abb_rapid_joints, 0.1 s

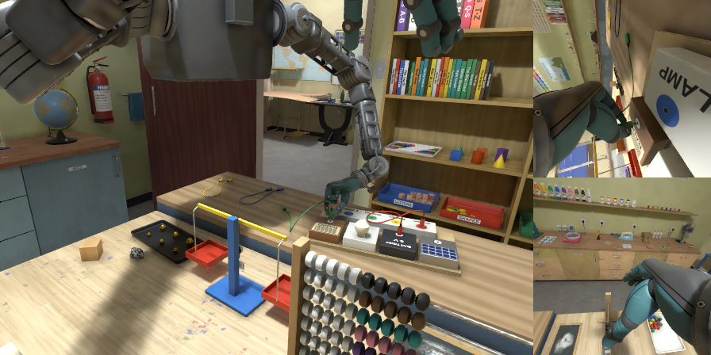R joints 59 46 -36 105 -123 82 -120, 616 -205 565, 10 44 -89, 98 -19 1, 96, tips 15 -12 123, 21 106 124, 4 106 125, -13 107 122. L joints 16 69 -78 85 -37 61 -30, 213 293 75, 32 -75 -58, 92 40 -1, 1, tips 17 -36 124, 16 -59 126, 7 -45 63, -10 -43 56. Torso joints 571. Base. Camera 801 -549 539, -69 64 -33, 68 74 2
T_ROB_R: MoveAbsJ [59.3,45.9,-36.0,104.8,-122.9,81.7,-120.2], vmax, fine, tool0;
T_ROB_R: g_MoveTo 96.0;
T_ROB_R: Set_thumb [14.9,-12.0,123.1];
T_ROB_R: Set_index [21.1,105.6,124.2];
T_ROB_R: Set_middle [3.9,106.3,125.3];
T_ROB_R: Set_ring [-12.5,106.7,121.6];
T_ROB_L: MoveAbsJ [16.1,68.7,-78.1,84.9,-37.2,61.3,-30.2], vmax, fine, tool0;
T_ROB_L: g_MoveTo 0.9;
T_ROB_L: Set_thumb [16.7,-36.0,124.2];
T_ROB_L: Set_index [15.7,-58.7,126.0];
T_ROB_L: Set_middle [6.7,-45.0,63.2];
T_ROB_L: Set_ring [-10.0,-42.9,55.9];
Set_torso [570.6];
Set_base [0.0,0.0,0.0];

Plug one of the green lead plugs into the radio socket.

T_ROB_L: MoveAbsJ [15.7,68.6,-77.9,84.7,-36.9,61.2,-31.3], vmax, fine, tool0;
T_ROB_L: g_MoveTo 0.0;
T_ROB_L: Set_thumb [17.7,-44.8,121.3];
T_ROB_L: Set_index [17.6,-49.6,122.9];
T_ROB_L: Set_middle [6.7,-45.1,63.4];
T_ROB_L: Set_ring [-9.9,-42.1,56.4];
Set_base [0.1,-0.1,0.0];
